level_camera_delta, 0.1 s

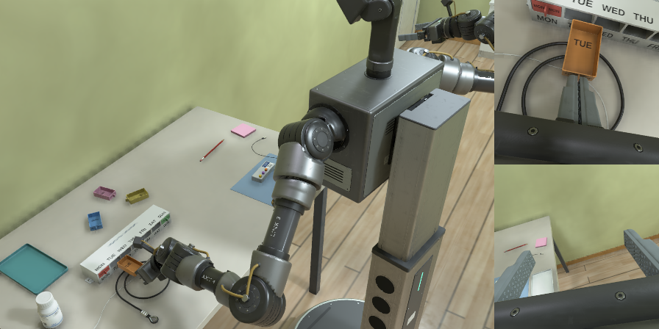R 544 667 1681, -70 34 63, 67 -1 74, 110. L -337 1095 1001, -57 72 40, 56 0 83, 1. Base. Camera 1136, -2 59 81, 100 3 0

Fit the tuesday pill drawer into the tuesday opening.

R500500500 L487503495500500500499 B500500500
